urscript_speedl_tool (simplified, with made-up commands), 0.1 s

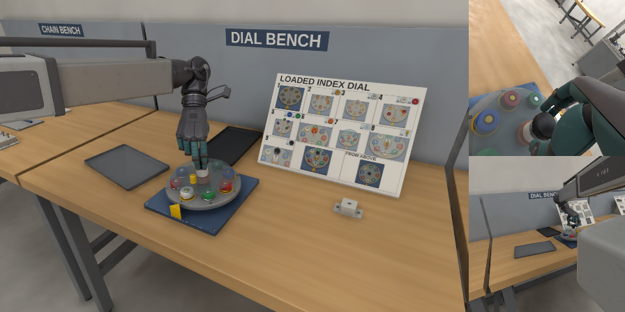R -96 377 649, -1 100 1, 1 1 -100, 44, tips 15 18 122, 24 77 123, 6 77 123, -9 31 76, -18 31 67. Base. Camera 494, -1 50 87, 100 3 0

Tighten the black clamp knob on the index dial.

speedl(in_tool([-0.003, -0.004, 0.000, 0.00, -0.02, -1.65]), a=5)
rq_move(136)
set_thumb([0.000, 0.000, 0.000])
set_index([0.000, 0.000, 0.000])
set_middle([0.000, 0.000, 0.000])
set_ring([0.000, 0.000, 0.000])
set_little([-0.004, 0.007, 0.012])
set_base([0.000, 0.000, 0.00])
